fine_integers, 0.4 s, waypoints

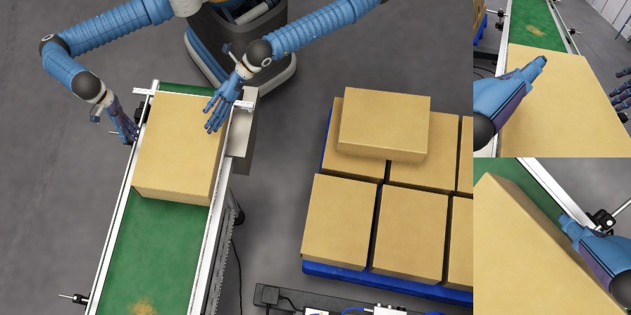R 546 -641 901, 66 63 -41, -25 -34 -91, 31, tips 62 120 83, 27 161 111, 4 172 118, -19 162 112. L 555 -426 890, -61 -58 -53, -77 60 22, 31, tips 62 -120 84, 27 -161 111, 4 -172 118, -18 -163 112. Camera 1377 -682 2343, -36 13 -92, 56 82 -10
54646,-64096,90051,-19043,7319,-5623,3120,6216,12044,8350,2691,16081,11107,425,17248,11789,-1851,16223,11233,55475,-42587,89002,10565,-18697,2912,3116,6185,-12044,8368,2696,-16084,11092,446,-17237,11752,-1842,-16279,11237

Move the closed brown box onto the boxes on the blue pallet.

55408,-63931,89416,-19041,7320,-5623,3107,6231,12053,8353,2743,16068,11056,425,17188,11831,-1858,16224,11230,61283,-43838,90709,13033,-15209,3338,3109,6194,-12050,8368,2724,-16027,11143,422,-17168,11802,-1883,-16263,11260
